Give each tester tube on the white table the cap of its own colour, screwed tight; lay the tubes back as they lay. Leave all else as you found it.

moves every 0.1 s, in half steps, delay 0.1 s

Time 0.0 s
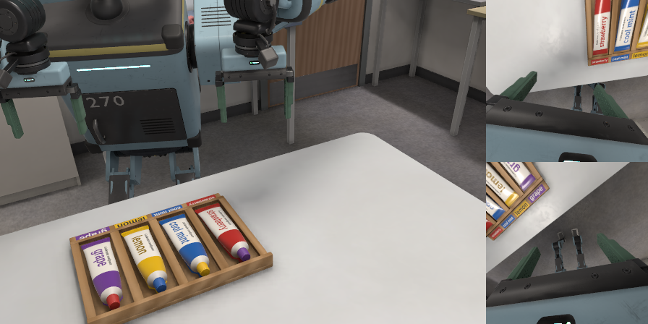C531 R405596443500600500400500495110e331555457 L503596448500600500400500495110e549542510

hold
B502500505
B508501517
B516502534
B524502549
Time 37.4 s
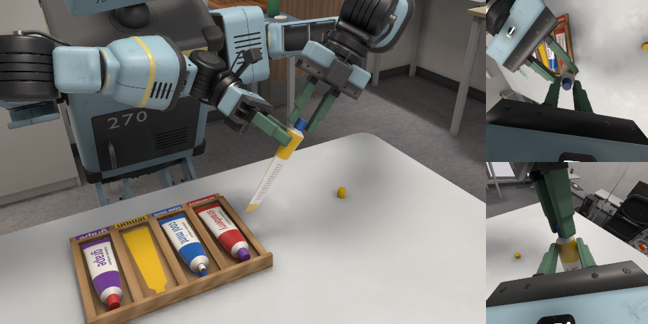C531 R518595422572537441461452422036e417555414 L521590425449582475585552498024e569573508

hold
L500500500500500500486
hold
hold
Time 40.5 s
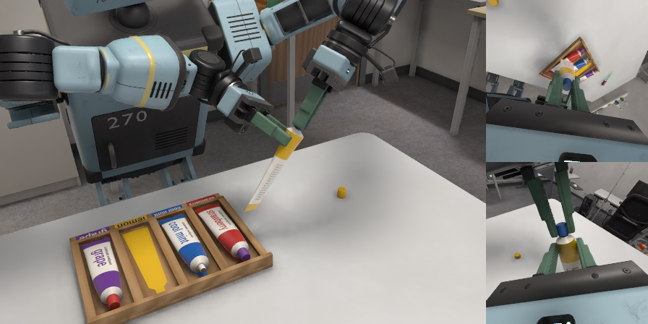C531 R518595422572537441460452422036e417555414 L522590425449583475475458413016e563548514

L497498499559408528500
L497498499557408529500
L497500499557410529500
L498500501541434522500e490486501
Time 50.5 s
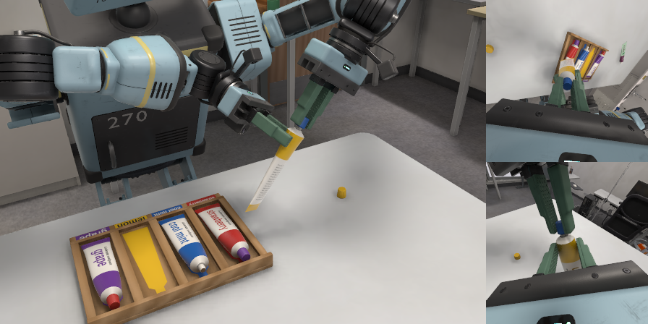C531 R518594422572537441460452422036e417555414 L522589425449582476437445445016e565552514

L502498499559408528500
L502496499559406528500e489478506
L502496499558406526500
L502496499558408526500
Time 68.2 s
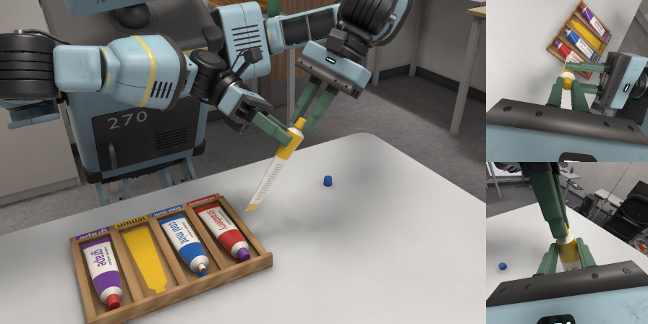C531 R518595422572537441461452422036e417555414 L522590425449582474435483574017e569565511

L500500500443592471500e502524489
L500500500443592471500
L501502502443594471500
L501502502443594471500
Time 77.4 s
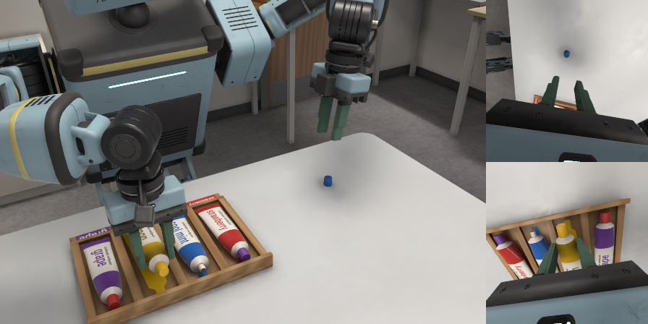C531 R460628386501600497410499456036e384572399 L539611452488599492554499416031e564544531

R496530499503502501500 L508598518515486482500
R501512502 L507574513508490487500
R501504502502500499516 L502546506
L501522502
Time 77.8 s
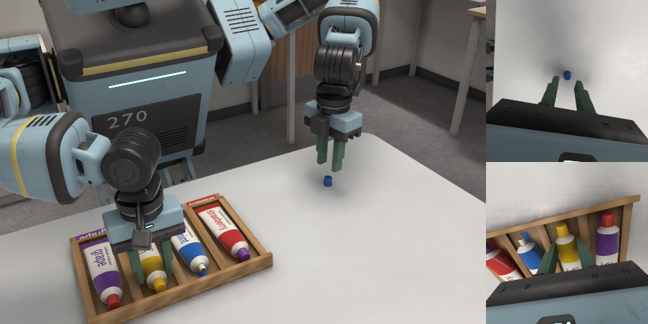C531 R459634386500600500409500458036e383576399 L541629455500600500561500421031e563543523

R500498500500500500500
hold
R500500500 L500500500
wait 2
R500484500 L500502500
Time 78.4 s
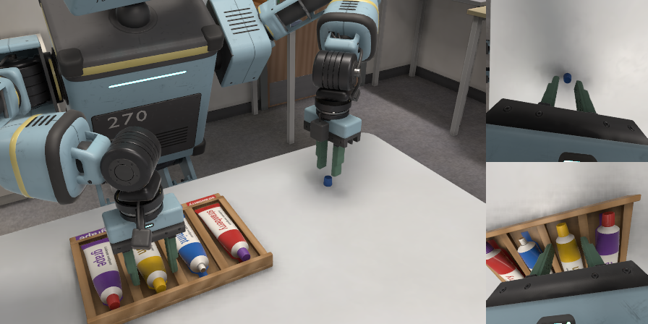C531 R459633386500600500409500458052e383576399 L541631455500600499561500421031e563544522

R503466501 L500504500502500499500
R520452510 L500504500
R543452519e539468508
R563470529
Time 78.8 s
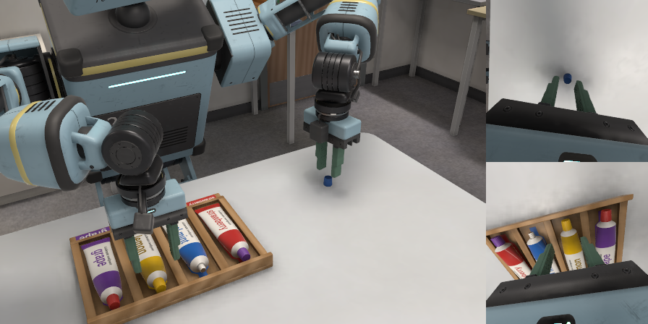C531 R462626387500600500409500458052e385574399 L541632455500600500561500421031e563544521

R571492534
R556506527500498500500
R531510515
R513510506
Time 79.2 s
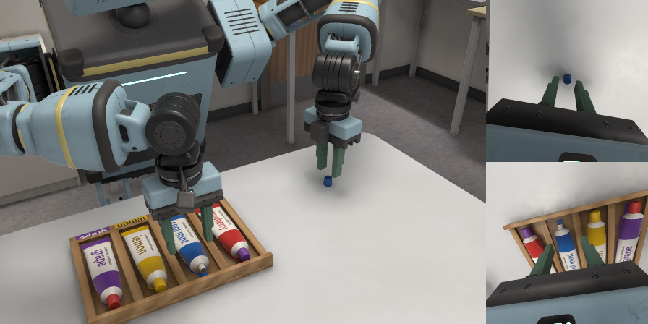C531 R475624393500600500410500457052e398571402 L541632455500600500561500421031e563544521

R505506502
hold
hold
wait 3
R500518500 L499514498
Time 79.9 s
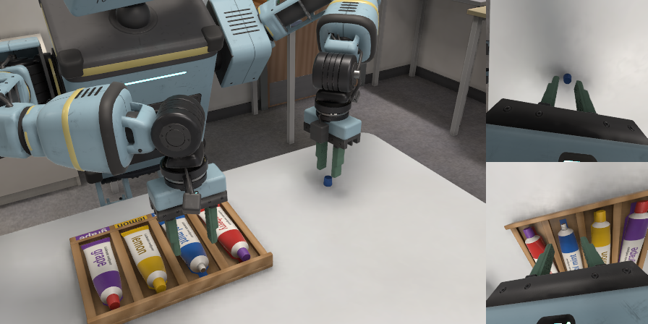C531 R476625394500600500410500457052e399572402 L541632455500600500561500421031e563544521

R499534498500500500494 L499530496500500500494
R499542498 L501534496
R499534498 L501528497
R500520500 L500518500
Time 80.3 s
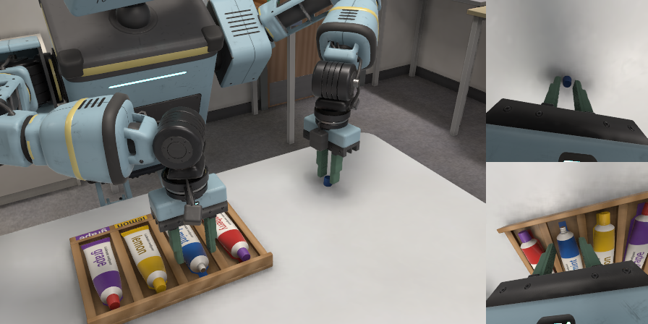C531 R476631393500600500410500457046e399575401 L541637455500600500561500421025e563546519

hold
hold
R500500500500500500484 L500498500500500500485
hold
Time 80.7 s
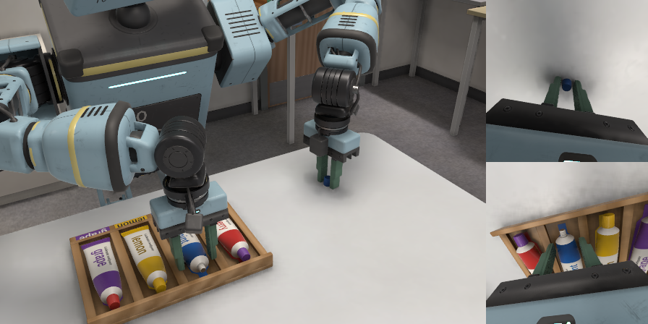C531 R475633393500600500410500457046e399576401 L541639455500600500561500421025e563546518

L500500500
hold
hold
R500500500500500500493
R500500500500500500504
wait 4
R500480500
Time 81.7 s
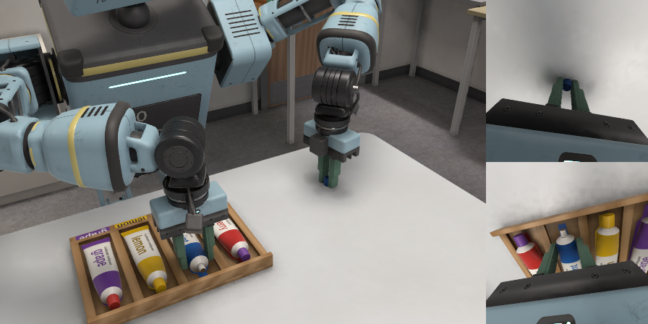C531 R476633393500600500410500457036e399576401 L541639455500600500561500421016e563546518

R503460501
R515442505490494495500
R529436511480486492500
R539438514475480490500
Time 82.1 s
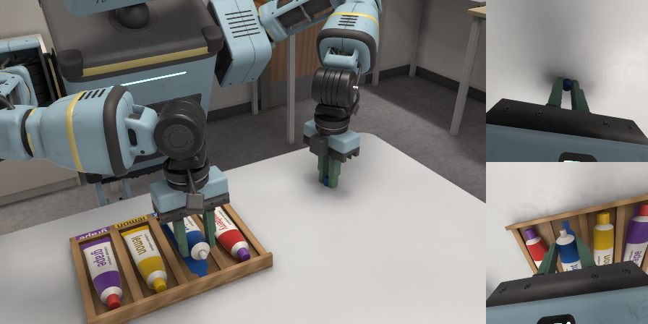C531 R478625394503600494411500454036e399572402 L541639455500600500561500421016e563546518

R541446515475478490500
R540452518473478488500
R541454520473478488500e513462514
R541458520473478488500
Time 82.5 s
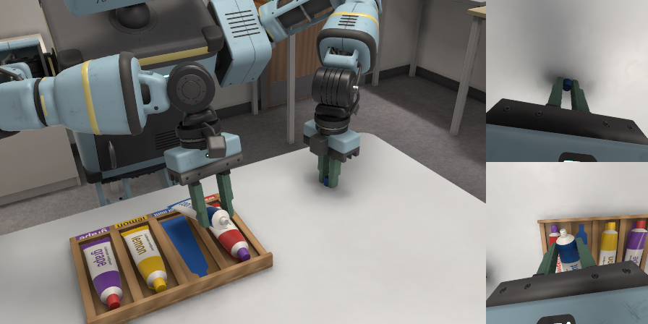C531 R486614397513596476420496441036e402565404 L541639455500600500561500421016e563546518

R543460521473478488500 L500496500
R542464523473480488500 L500480500
R541464526473480488500 L499456498499500503500
R540468529473478488500 L496426495496498508500e501490534
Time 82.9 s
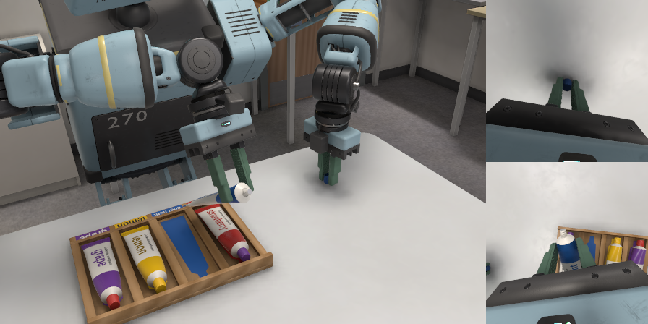C531 R495606402526588459429489430036e405558407 L541636454500600500561500421016e563545518

R539468527471478489500 L492402490495494515500e502490542
R538472529473478488500 L490392484493492522500e501492538
R536476530473478488500 L489392481492492526500e500494530
R534480531473478488500 L488392477490490527500e499496522
